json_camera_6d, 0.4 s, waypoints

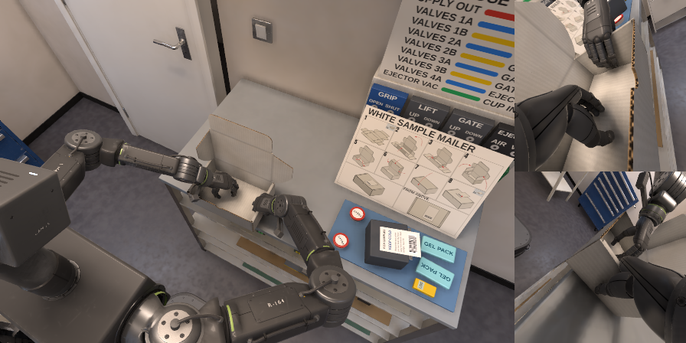R 28 141 1090, 14 37 92, -89 -35 28, 4, tips 12 45 103, 18 61 105, 3 62 105, -11 62 102, -23 69 92. L -111 83 1137, 5 54 84, -98 20 -6, 35, tips 13 -15 104, 17 -63 105, 3 -64 105, -11 -64 102, -23 -65 92. Base. Camera 1838, -5 -54 -84
{"right": {"position": [0.028, 0.141, 1.090], "rotation": [-0.431, 0.858, -0.281, -0.891, -0.354, 0.283], "gripper": 0.004, "thumb": [0.012, 0.045, 0.103], "index": [0.018, 0.061, 0.105], "middle": [0.003, 0.062, 0.105], "ring": [-0.011, 0.062, 0.102], "little": [-0.023, 0.069, 0.092]}, "left": {"position": [-0.111, 0.083, 1.137], "rotation": [0.199, 0.820, -0.537, -0.979, 0.196, -0.063], "gripper": 0.035, "thumb": [0.013, -0.015, 0.104], "index": [0.017, -0.063, 0.105], "middle": [0.003, -0.064, 0.105], "ring": [-0.011, -0.064, 0.102], "little": [-0.023, -0.065, 0.092]}, "base": [0.000, 0.000, 0.000]}

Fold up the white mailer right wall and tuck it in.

{"right": {"position": [0.075, 0.146, 1.085], "rotation": [-0.451, 0.849, -0.275, -0.880, -0.373, 0.292], "gripper": 0.000, "thumb": [0.018, 0.075, 0.083], "index": [0.017, 0.045, 0.101], "middle": [0.003, 0.053, 0.103], "ring": [-0.010, 0.058, 0.101], "little": [-0.023, 0.069, 0.092]}, "left": {"position": [-0.061, 0.084, 1.133], "rotation": [0.174, 0.824, -0.540, -0.983, 0.174, -0.053], "gripper": 0.036, "thumb": [0.013, -0.015, 0.104], "index": [0.018, -0.063, 0.106], "middle": [0.003, -0.063, 0.105], "ring": [-0.011, -0.064, 0.102], "little": [-0.023, -0.065, 0.092]}, "base": [0.000, 0.000, 0.000]}
